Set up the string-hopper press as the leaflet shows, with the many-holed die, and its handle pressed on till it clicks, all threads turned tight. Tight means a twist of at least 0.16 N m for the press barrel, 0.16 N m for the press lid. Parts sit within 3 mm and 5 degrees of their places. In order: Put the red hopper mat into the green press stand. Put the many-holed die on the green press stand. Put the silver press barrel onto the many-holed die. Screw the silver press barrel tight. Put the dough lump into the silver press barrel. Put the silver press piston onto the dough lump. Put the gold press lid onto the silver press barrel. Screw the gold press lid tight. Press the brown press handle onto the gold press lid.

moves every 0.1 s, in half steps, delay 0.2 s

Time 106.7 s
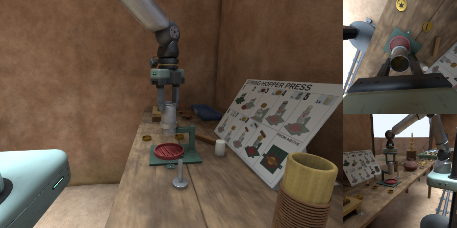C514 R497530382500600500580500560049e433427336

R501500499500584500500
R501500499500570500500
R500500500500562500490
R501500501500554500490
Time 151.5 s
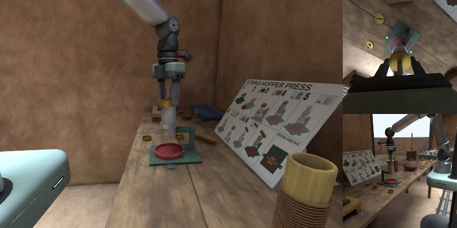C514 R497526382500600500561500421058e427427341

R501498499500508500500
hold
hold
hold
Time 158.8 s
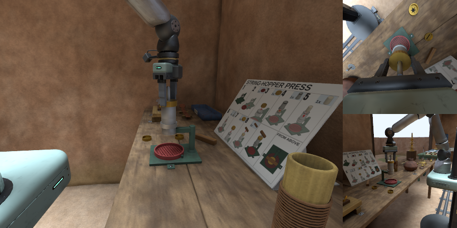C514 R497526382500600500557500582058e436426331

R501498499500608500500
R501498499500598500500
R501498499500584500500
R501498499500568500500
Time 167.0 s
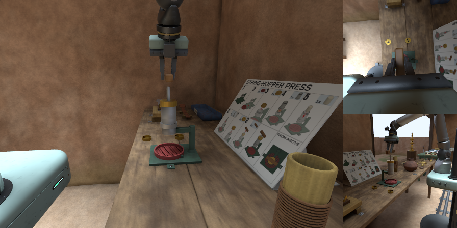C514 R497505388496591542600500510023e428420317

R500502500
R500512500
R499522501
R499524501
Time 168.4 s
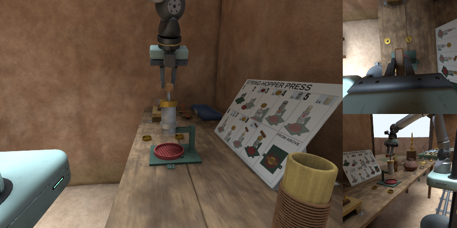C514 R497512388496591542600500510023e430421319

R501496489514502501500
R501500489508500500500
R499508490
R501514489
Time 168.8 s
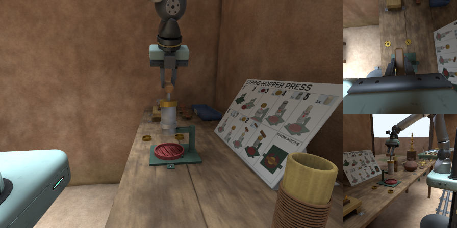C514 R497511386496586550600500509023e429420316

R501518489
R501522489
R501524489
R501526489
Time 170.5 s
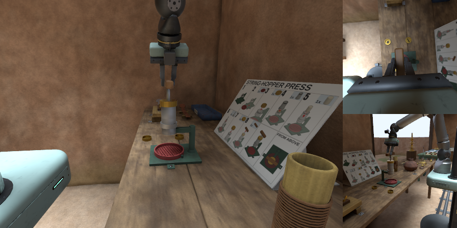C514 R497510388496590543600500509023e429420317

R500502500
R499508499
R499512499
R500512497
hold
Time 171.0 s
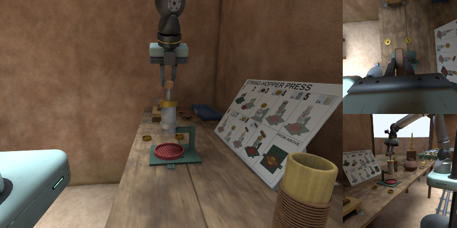C514 R497511388496590543600500509023e430420318

hold
hold
R500502500497500500515
hold
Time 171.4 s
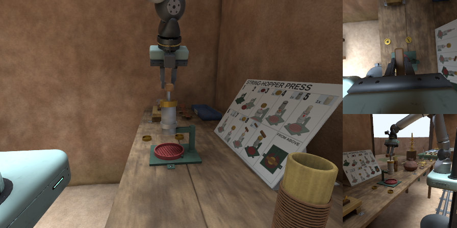C514 R497512388496590543600500509023e430421318

hold
hold
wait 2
R500486500
R499468499500500500511
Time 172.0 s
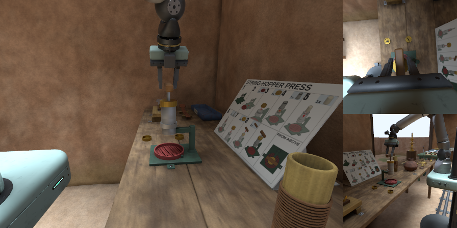C514 R497512388496591542600500509038e430421318

R492454491
R481448482500500500522
R469448471
R462452464500500500509
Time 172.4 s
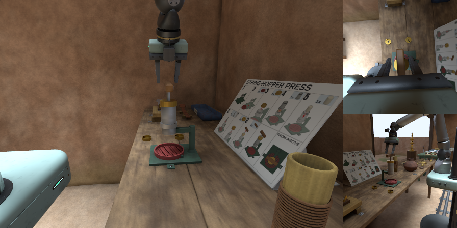C514 R495505386496591542600500509063e426419314

R468464467
R479478479
R489490491
hold
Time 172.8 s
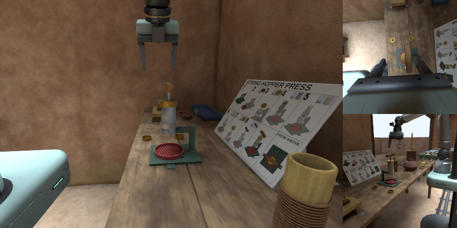C514 R489496380496591542600500509079e419417308

hold
hold
hold
hold
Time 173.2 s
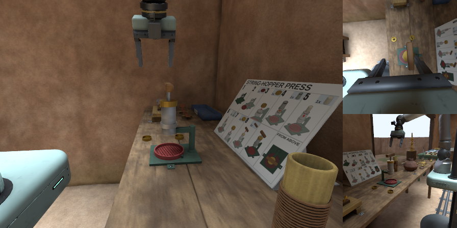C514 R487495379496591542600500509079e417417306

hold
hold
hold
hold
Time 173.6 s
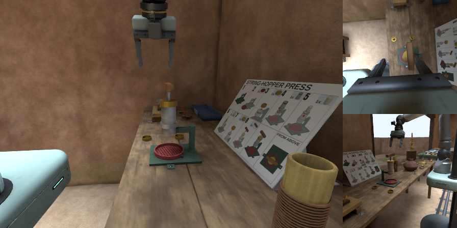C514 R487495379496591542600500509079e417417306

hold
hold
hold
hold
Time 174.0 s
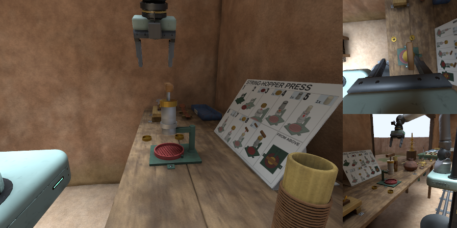C514 R487495379496591542600500509079e417417306

done
